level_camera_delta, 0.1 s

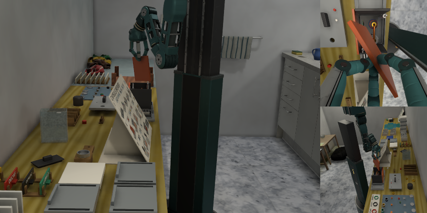R -98 319 2036, 7 100 6, 88 -4 -47, 2, tips 0 -6 149, 13 8 152, -6 3 151. Base. Camera 620, 1 27 96, 100 -3 0

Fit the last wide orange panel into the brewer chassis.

R546524504500517496522t500519487i467481474m528484475 B500500500
